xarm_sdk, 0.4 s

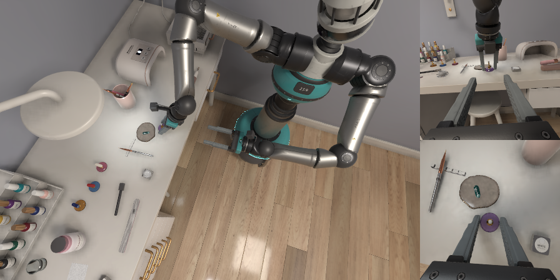R 337 -487 17, 9 -47 -88, -99 -17 -1, 39. L 322 -292 48, 5 -100 -1, -100 -5 0, 54. Camera 625 -229 785, -36 -6 -93, -30 95 5
right.set_servo_cartesian([337.2, -486.7, 17.3, -179.0, -28.5, -80.8])
right.set_gripper_position(414)
left.set_servo_cartesian([321.6, -291.5, 47.7, -164.2, -89.2, -102.9])
left.set_gripper_position(576)

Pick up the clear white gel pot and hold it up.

right.set_servo_cartesian([337.5, -486.5, 16.4, -179.3, -28.1, -80.6])
right.set_gripper_position(573)
left.set_servo_cartesian([321.6, -291.6, 47.5, -162.5, -89.2, -104.6])
